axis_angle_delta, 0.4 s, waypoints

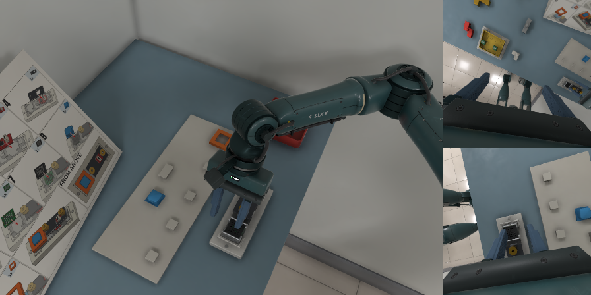R 432 -278 67, 9 37 -93, 97 -25 0, 42. L 507 88 329, 0 0 -100, 0 -100 0, 110. Base. Camera 393 62 739, 10 -59 -80, -98 -22 4

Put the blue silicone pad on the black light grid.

right position: 14.7 -2.9 -1.2; rotation: -0.96 0.26 -0.08 20.3; gripper: 3.7
left position: 0.1 0.0 -0.1
base: 0.0 0.0 0.0
